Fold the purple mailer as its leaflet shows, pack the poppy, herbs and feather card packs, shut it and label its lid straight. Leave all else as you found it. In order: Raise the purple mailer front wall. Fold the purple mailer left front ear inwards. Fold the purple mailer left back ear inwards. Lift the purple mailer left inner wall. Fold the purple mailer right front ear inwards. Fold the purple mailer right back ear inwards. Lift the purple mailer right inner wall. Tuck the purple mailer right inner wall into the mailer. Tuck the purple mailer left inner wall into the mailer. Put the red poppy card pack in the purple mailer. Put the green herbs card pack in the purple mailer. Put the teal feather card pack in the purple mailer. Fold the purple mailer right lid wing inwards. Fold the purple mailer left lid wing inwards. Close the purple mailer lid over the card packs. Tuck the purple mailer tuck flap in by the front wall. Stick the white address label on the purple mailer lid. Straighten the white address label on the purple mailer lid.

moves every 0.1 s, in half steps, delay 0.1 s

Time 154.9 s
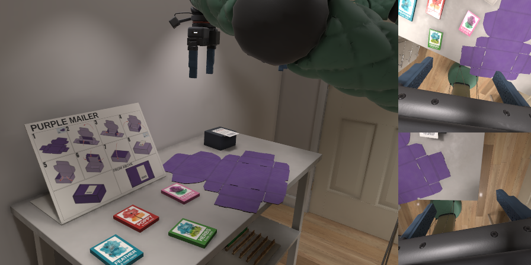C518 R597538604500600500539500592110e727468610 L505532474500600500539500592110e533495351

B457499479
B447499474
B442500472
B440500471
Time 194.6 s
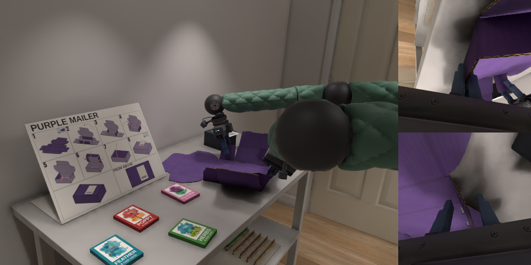C518 R537625563532594490532500595030e645555558 L570625509481581556413460529003e553537363

R501498489500500500500
hold
hold
hold
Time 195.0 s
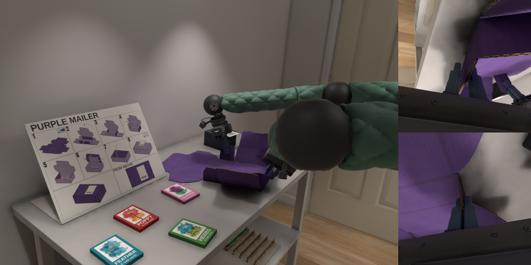C518 R536625561532594489532500595002e645555557 L570625509481581556413459529030e553537364

hold
R504496499501500502500 L505490496500500500516
R509494498504500515500 L507460476497504500500
R513490497510500528500 L504430458493512501500
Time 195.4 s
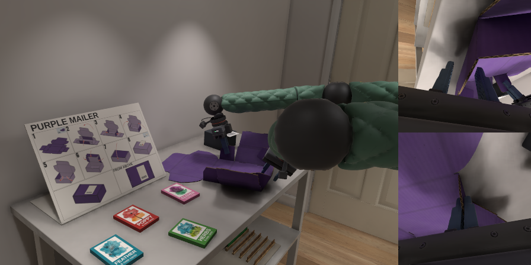C518 R536625561531595490532500595002e648555561 L571624509481581556413460529046e553535361

R517488499511500535500e558498564 L485428463481526502500
R516488497511500535500e556498555 L464446478470540501500
R513492497509500534500e547504544 L447458492466546499500
R512496495510500531500 L441466497466550499500
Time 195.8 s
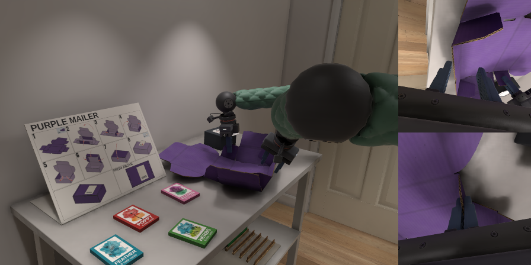C518 R539623560504600499532500595002e663553576 L564610501493590543425467558046e555517360

R512494495508498529500 L441470497466550499500e498494551
R513494494511498532500 L436474498467556501500e490550544
R515494496511500535500 L426480498469566500500e488574551
R517496496512500540500 L416492499473576496500e488588561
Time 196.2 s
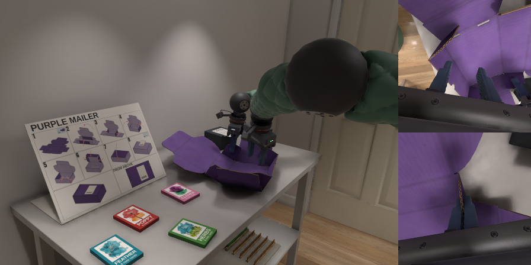C518 R541622559485599506532499595002e674553586 L551606501505597523451483586046e554521367

R519496495512500540500 L413502504481580495500e492600572
R519498495513500538500 L409512502485582491500
R516500494512500537500 L409516502487580490500e502556594
R515500496508498529500 L420508503491568495500e505530591
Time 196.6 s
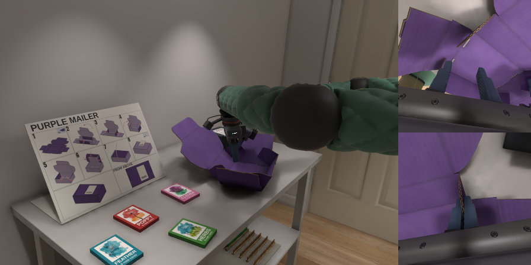C518 R544621558455588515532500595002e688556593 L528607502520598499515498599046e553535381

R509500498504498515500 L460506502494538499500
L489498499498514501500
L500496497
hold
